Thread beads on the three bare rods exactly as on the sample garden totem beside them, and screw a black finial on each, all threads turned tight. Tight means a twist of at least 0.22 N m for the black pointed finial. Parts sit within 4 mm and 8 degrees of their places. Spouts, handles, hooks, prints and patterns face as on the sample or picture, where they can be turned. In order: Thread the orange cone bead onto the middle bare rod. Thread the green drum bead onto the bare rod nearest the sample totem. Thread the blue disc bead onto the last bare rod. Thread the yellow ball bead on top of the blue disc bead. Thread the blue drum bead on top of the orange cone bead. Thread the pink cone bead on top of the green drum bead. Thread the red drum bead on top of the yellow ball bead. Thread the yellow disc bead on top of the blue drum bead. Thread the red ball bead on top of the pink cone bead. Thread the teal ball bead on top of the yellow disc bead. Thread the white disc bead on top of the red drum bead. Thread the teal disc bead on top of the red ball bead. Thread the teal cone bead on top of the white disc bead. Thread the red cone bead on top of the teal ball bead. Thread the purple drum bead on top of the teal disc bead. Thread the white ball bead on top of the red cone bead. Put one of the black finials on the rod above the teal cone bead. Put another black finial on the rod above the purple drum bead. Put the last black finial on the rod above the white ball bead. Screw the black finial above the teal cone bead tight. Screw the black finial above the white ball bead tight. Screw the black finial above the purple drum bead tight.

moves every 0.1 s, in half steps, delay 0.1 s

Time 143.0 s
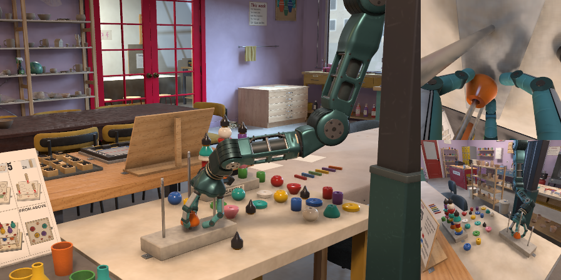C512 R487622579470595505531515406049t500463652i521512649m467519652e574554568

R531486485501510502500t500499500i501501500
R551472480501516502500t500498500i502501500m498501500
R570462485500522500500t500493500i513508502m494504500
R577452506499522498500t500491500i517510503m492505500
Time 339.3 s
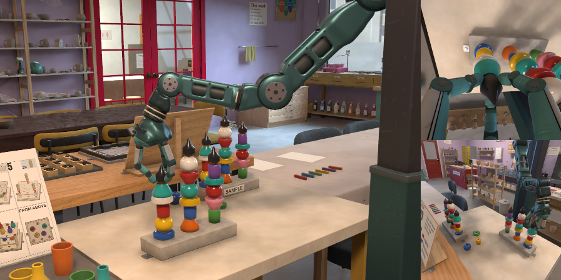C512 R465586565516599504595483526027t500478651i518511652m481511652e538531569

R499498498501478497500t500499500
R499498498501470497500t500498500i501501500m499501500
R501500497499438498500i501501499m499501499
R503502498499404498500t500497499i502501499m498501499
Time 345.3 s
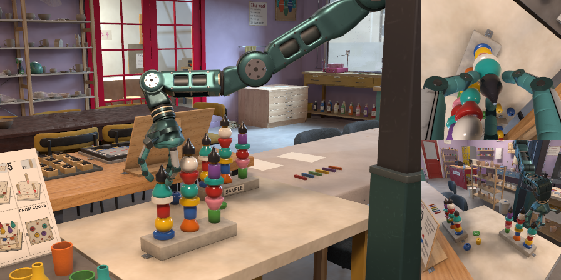C512 R465586565487598512430482569041t500471652i525514652m474515652e526516571

R501498502500384500500
R501498502500386500500
R500498500500394500500
R502500499502432499500
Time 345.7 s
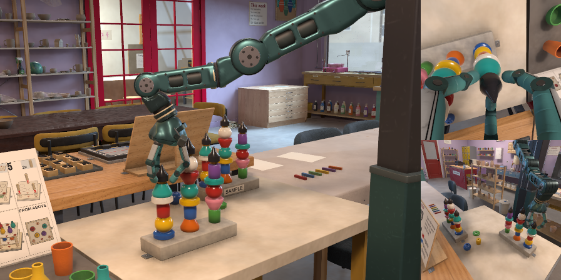C512 R465586565482598499402482494041t500471652i525514652m474515652e522509568

R502500499502474499500
hold
hold
R499498498500508500500t500502500i498499500m502499500
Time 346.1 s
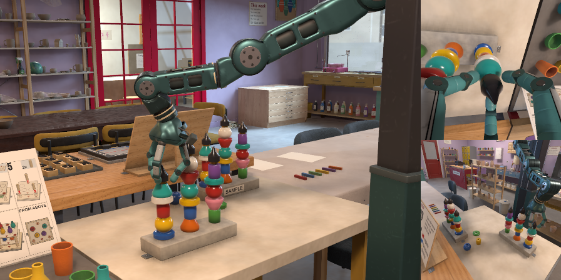C512 R465586565483599496405483474041t500471652i525514652m474515652e522509567

R499498498500516500500t500507500i493496500m507496500
R500500500500520500500t500511500i490494500m510494500
R500500500500526500500t500511500i490494500m510494500
R499500498498558501500t500504498i493496497m506497497
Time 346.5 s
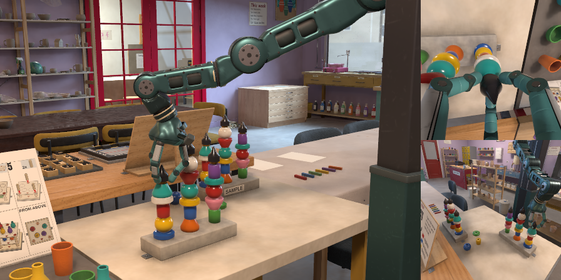C512 R465586565483599498403483485030t500476653i520512653m480512653e521508567

R499502498498594501500t500516491i478487486m521488487
R497504499500612500500t500528483i466480473m534481474
R496500498500616500500i466480473m534481474
R497500499501616502500t500530482i465479471m536479471
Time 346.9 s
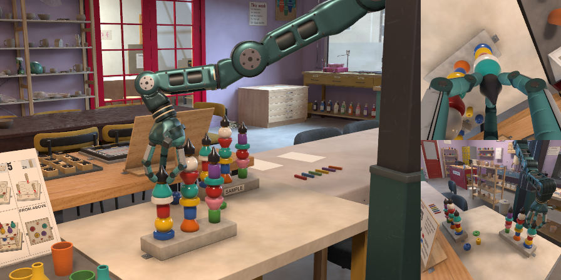C512 R465586565485599509415483549027t500477652i518510652m481511652e522510569

R497498499499616503500
R497498499498616501500t500529483
R497498499500616500500
R497498499501616502500
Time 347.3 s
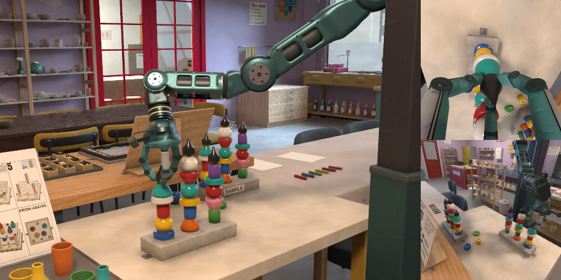C512 R465586565498599517482483597027t500478651i518510652m481511652e528520572

R498498501501616502500
R498498501501616502500
R498498501501614502500
R498498501500616500500
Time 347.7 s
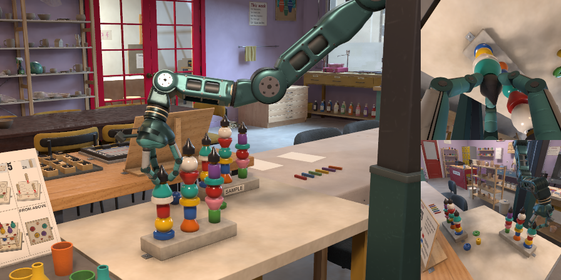C512 R465586565511598514562482577027t500478651i518510652m481511652e535527571

R498498501500608500500
R498498501501568502500
R497498499501524502500
hold
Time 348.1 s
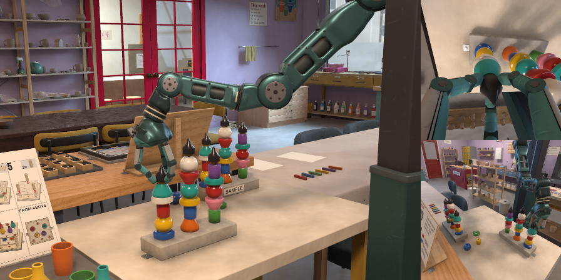C512 R465586565516599504595483526026t500478651i518510652m481511652e538531570

hold
R499498498502492499500t500522488i471483480m528483480
R499498498502484499500t500508497i489494495m511494495
R499498498499478498500t500499500i500500501m500500501
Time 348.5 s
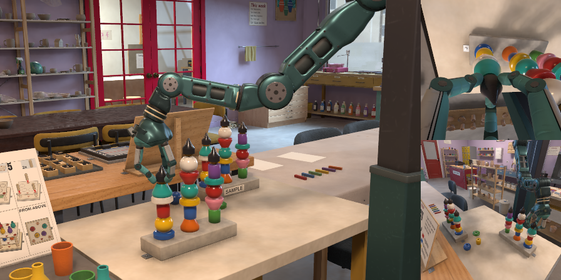C512 R465586565516599505594483529027t500478651i518511652m481511652e538531569

R499498498499470498500t500499500i501500500m499500500
R501500497499438498500t500498500i501500500m499501500
R502502499501402497500t500498500i501501499m499501499
R502502499499386498500t500497500i502501499m498501499
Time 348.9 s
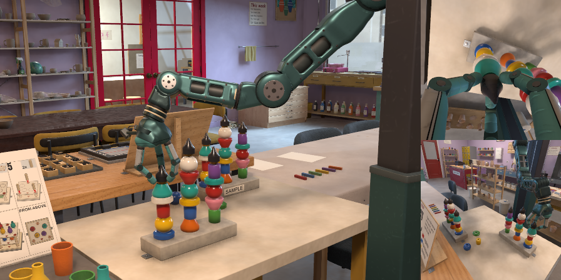C512 R465586565514598511578483559032t500476652i521512653m478512653e537530570

R503500498499384498500m498501499
R503500498500384500500t500500499
R504500500498386501500t500499500i503502500m498501500
R503500501497386499500
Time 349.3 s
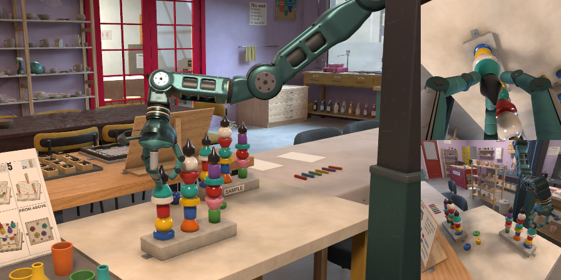C512 R465586565501598518507482598036t500474651i523513652m477514652e532525572

R501498502499384498500t500498501
R501498502500384500500t500498501
R503500501500384500500
R502500499500384500500
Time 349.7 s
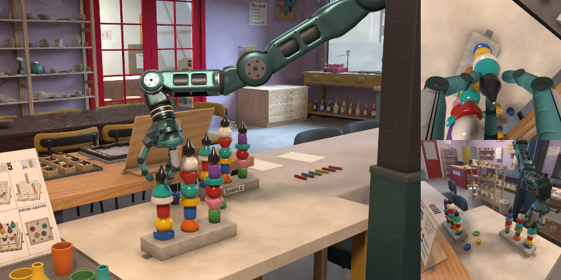C512 R465586565487598512430482569040t500472652i525514652m475514652e526516571

R500498500500386500500
R501498502500386500500
R501498502502392499500
R502500499502432499500
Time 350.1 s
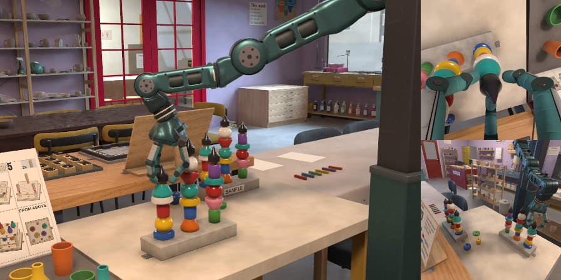C512 R465586565482598499402482494041t500471652i525514652m475514652e522509568

R502500499500476500500
hold
hold
R500500500500508500500t500502500i498499500m501499500
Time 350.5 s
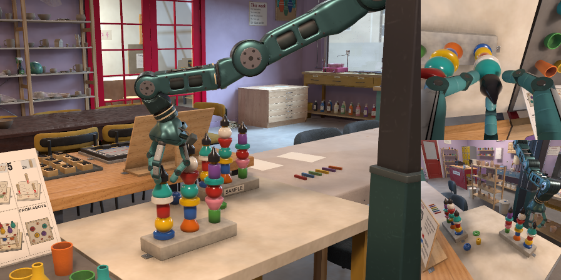C512 R465586565483598495405482474041t500471652i525514652m475514652e522510567

R500500500500516500500t500508500i493496500m506497500
R500500500500520500500t500512500i490494500m509495500
R500500500500526500500t500512500i490494500m509495500
R497498499500558500500t500505498i494497497m505497498
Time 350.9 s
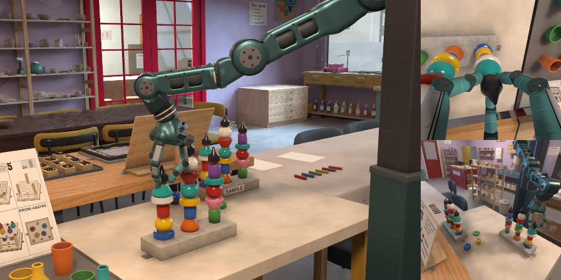C512 R465586565483598497403483485030t500477653i520512653m480512653e522509567

R496500498500594500500t500517491i479488487m520489488
R496502498500614500500t500528482i466481474m533481475
R496500498498616501500t500532480i463479470m536479471
R496498498499616503500t500531481i464479471m535480472
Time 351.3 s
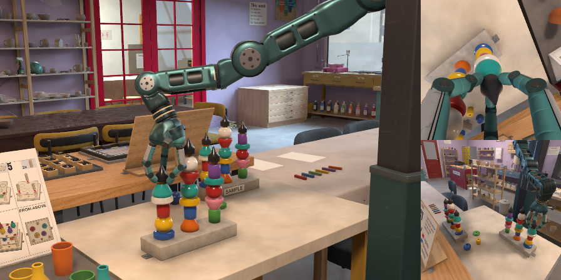C512 R465586565486599509415483550026t500478652i519511652m481511652e522510569

R496498500499616503500
R496498500501616502500
R496498500501616502500
R497498502499616503500
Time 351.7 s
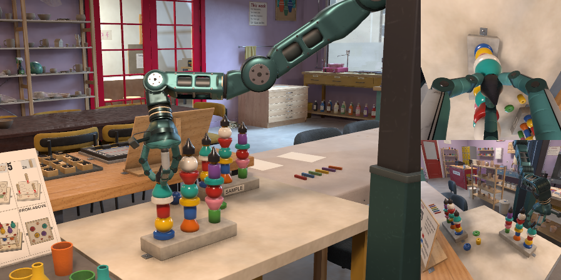C512 R465586565498598518482482597026t500479652i519511652m481511652e528520572

R497498502499616503500
R497498502500616500500
R498498504502614499500t500527484i467481475m532481476
R498498504503616501500t500530482i464479471m535480472
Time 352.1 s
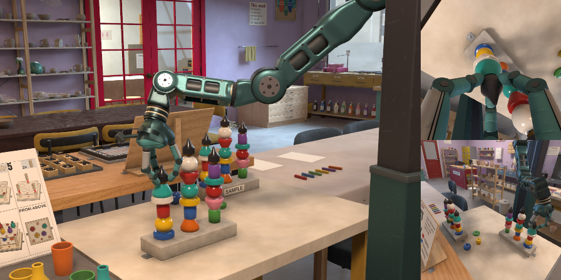C512 R465586565512598513562483577026t500479652i519511652m481511652e535527571

R499498503501608502500
R499498503501568502500
R498498501500524500500t500527484i467481474m533481475
Rt500522488i473484481m526485482
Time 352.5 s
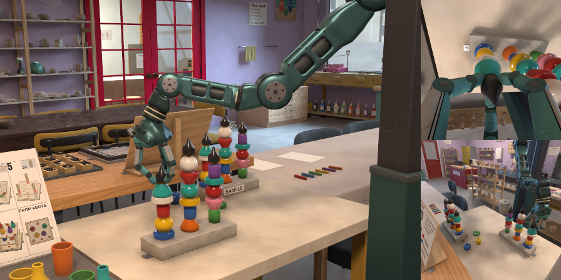C512 R465586565516599504595483526026t500479652i519511652m481511652e538531570

Rt500524487i470483479m529483480
Rt500520490i475486485m524486485
R500498500502492499500t500507497i491495496m509495496
R500498500500484500500t500499500i501500500m500500501
R500498500500478500500t500499500m499500500
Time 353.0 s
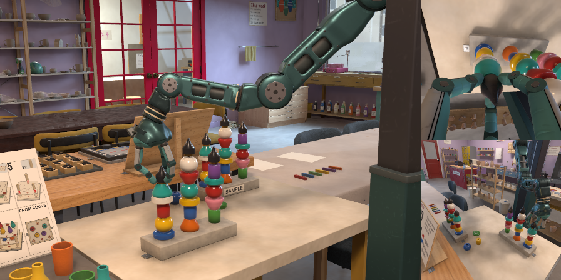C512 R465586565516599505595483527027t500478652i519511652m481511652e538531569

R500498500499470498500t500499500i501501500m499501500
R502500499501438497500t500498499i501501499m499501499
R503502498501404497500t500495499i504502499m497502499
R503502498500388500500t500494500i504502500m497502499
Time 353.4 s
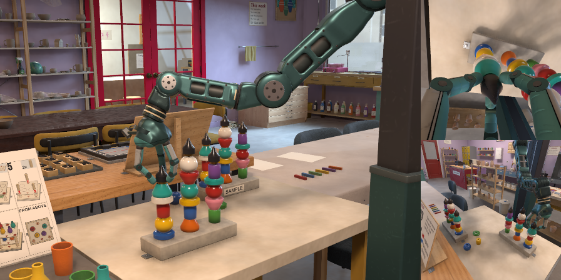C512 R465586565515598509584482552033t500476652i521512652m478513653e537530570

R503500498498384501500t500496501m497502500
R503500498499384498500
R503500501499384498500
R501500502500384500500
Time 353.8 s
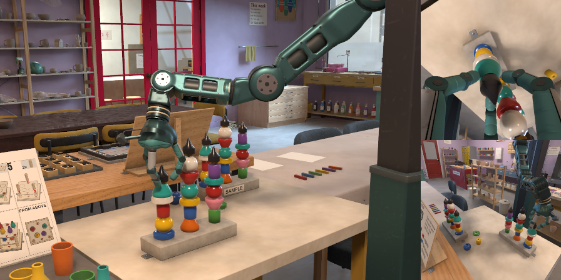C512 R465586565503598518517482597041t500471652i525514652m475515652e532525572

R501500502500386500500
R502498499499386498500
R502498499499386498500
R503498501500386500500
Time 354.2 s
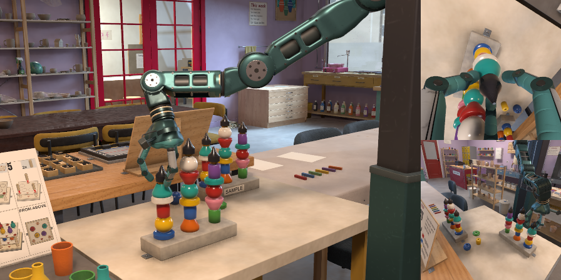C512 R465586565489598514438482576041t500471652i525514652m475515652e526516571

R501500502500384500500
R501500502500384500500
R500498500500392500500
R502500499499434498500
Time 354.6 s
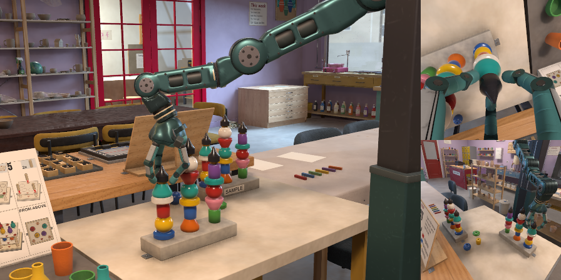C512 R465586565482598501402482503041t500471652i525514652m475515652e521509568

R500498500500476500500
R500498500
hold
hold
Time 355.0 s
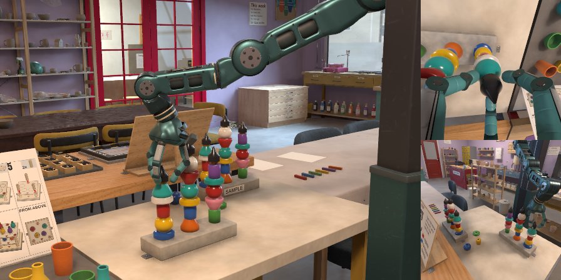C512 R465586565483598495405482474041t500471652i525514652m475515652e522510567

R500500500500508500500t500503500i498499500m502499500
R500500500500516500500t500508500i493496500m506496500
R500500500500520500500t500512500i490494500m509495500
R502500499500526500500t500512500i490494500m510494500
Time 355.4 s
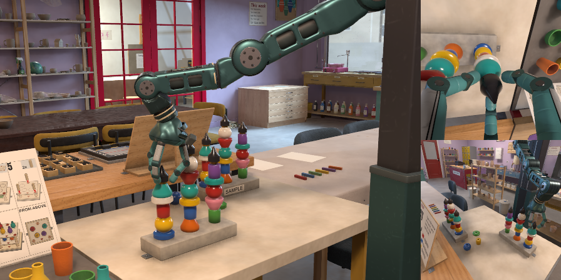C512 R465586565483598496404482479037t500474652i523513652m476514652e522509567

R499500498500558500500t500502499i498499499m502499500
R496502498500594500500t500513493i484490490m514492492
R496502498500612500500t500525485i470482478m528484480
R496502498498616501500t500533479i462478468m536479470
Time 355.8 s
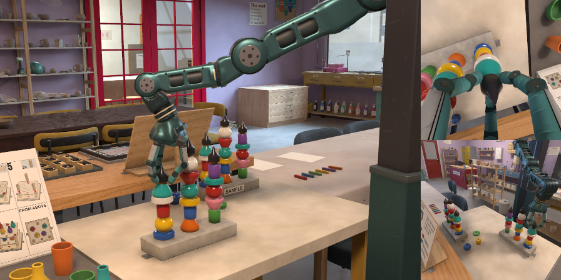C512 R465586565483598504404482521029t500477653i520511653m480511653e521509569

R496500498498616501500t500532480i463479470
R496498500498616501500t500531481i464479471m535480472
R496498500501616502500t500528483i466480474m533481475
R496498500501616502500t500529483i465480473
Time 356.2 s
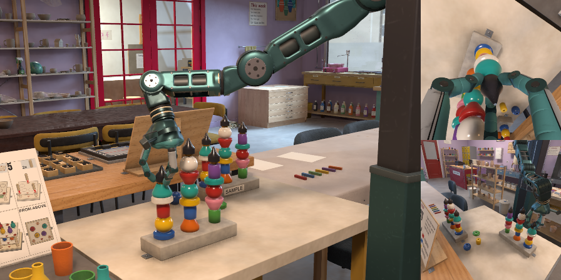C512 R465586565492599515452483586026t500479652i519511652m481511651e526517571

R496498500501616502500t500531481i464479471m535480472
R497498502501616502500t500530482
R497498502501616502500
R497498502501616502500
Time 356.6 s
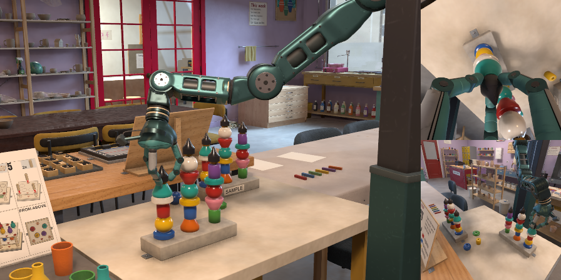C512 R465587565507598516534482592026t500479652i519511652m481511652e533526572

R499498503500616500500
R499498503500608500500
R498498501501568502500t500528484i466480474m533481475
R498498501501524502500t500525486i469482478m530483479
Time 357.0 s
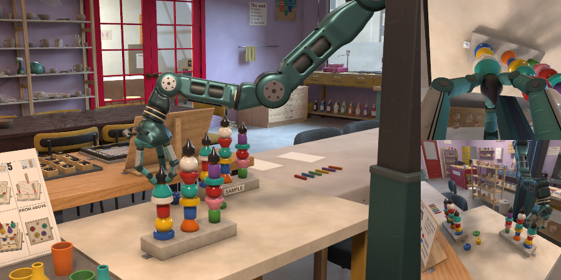C512 R465587565516598506592483536026t500479652i519511652m481511652e537530570

Rt500526486i468481477m531482478
Rt500529483i465479473m534481474
Rt500524487i471483480m528484481
R500498500501492497500t500508497i489494495m511494495
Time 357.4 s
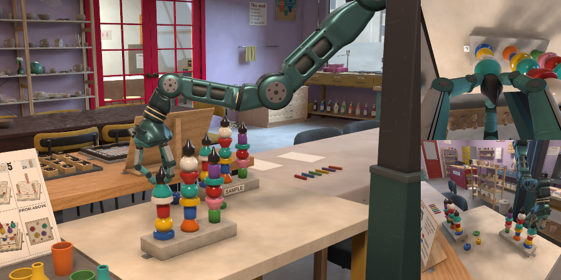C512 R465587565516599504595483526026t500479652i519511652m481511652e538531569

R499498498501484497500t500499500i501500500m500500501
R499498498500478500500t500499500m499500500
R500498500500470500500t500498500i501501500m499501500
R503502498499436498500t500498500i501501500m499500499
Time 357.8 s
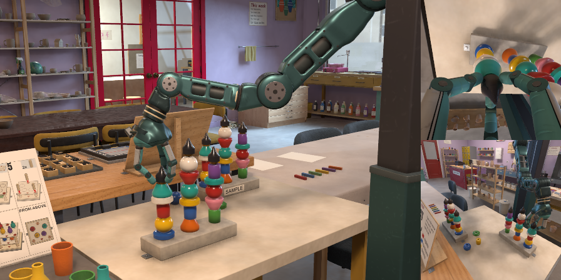C512 R464586565515599507592483536031t500477652i521512652m479512653e538530570

R503502498499402498500t500495500i504502500m497502499
R503500498499388498500i505503500m496502500
R502500499500386500500i504502500
R502500499500384500500i502501500
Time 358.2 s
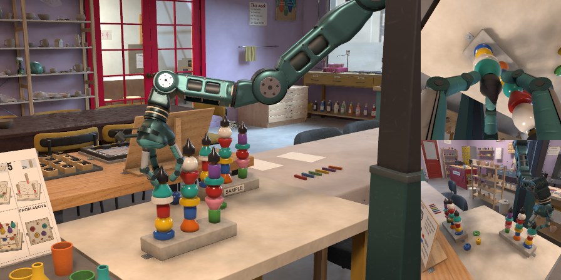C512 R465586565508598516546482587039t500472652i524514652m476514652e535528571

R503500501500384500500t500499500
R503500501499386498500
R503500501499386498500
R502498499500386500500
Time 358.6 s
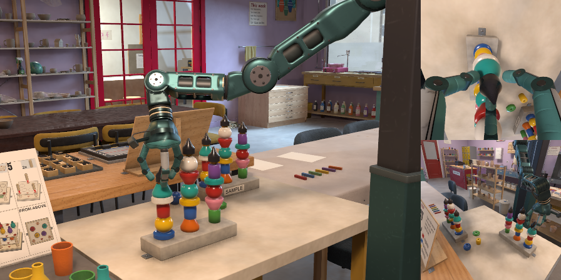C512 R465586565494598517465482592042t500471652i525515653m475515652e529521572

R500500500500384500500
R501500502500384500500
R501498502500386500500
R503498501500386500500
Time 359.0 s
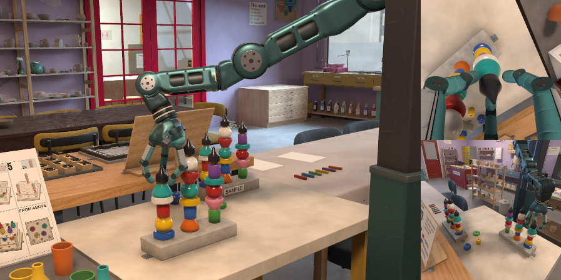C512 R465587565483598506408482534042t500471652i525515653m475515652e523511570

R503498501499394498500
R502500499501432497500
hold
hold
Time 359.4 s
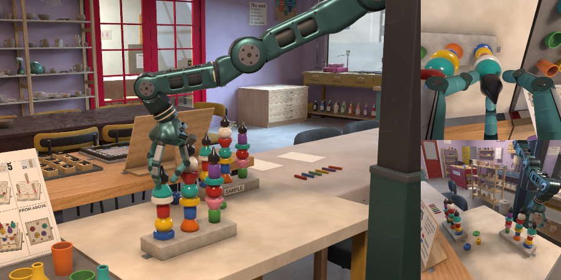C512 R465586565484599495405483474042t500471652i525515653m475515652e521508567

hold
R500500500500508500500t500505500i495497500m505497500
R500500500500516500500t500510500i490494500m509495500
R500500500500518500500t500511500i489494500m510494500
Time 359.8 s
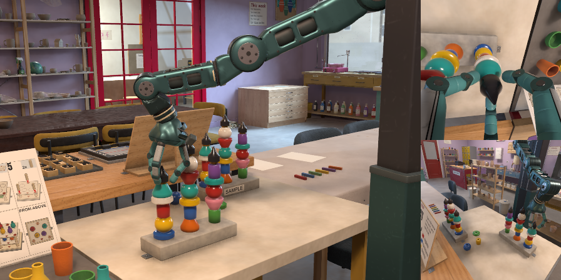C512 R465586565484599496404483477037t500473652i524514653m477514652e521507567

R500500500498524501500t500504500i495497500m505497500
R499500498499554503500t500511494i486492491m514492491
R499502498501584502500t500523486i472484479m528484479
R499502498500598500500t500531480i463479469m537479469
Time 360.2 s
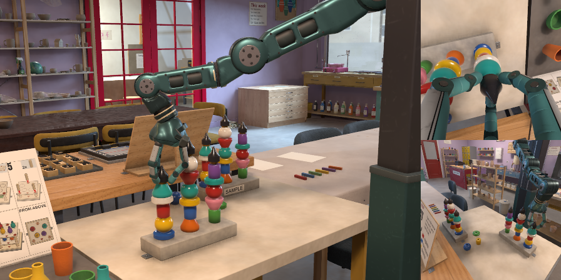C512 R465586565482598502402482508029t500477652i519511653m480511653e521508568

R497498499500600500500t500530482i464479471m536479471
R497496499498602501500t500529483i465480473m535479473
R497496499498602501500
R497496499500602500500
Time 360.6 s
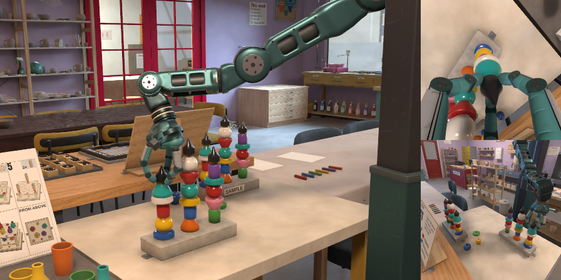C512 R465587565488599512433483572027t500478651i519511652m481511651e524514571

R497496499501602502500
R497498499501602502500
R498496501501604502500
R498496501501604502500m536479472
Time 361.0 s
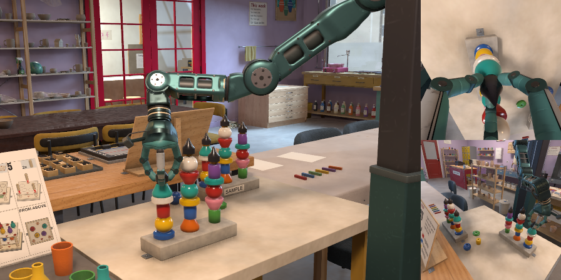C512 R465587565500598517500483598026t500479650i518510651m481511652e530522572

R497498502500602500500
R498498501500604500500
R499498503501606502500
R499498503501606502500
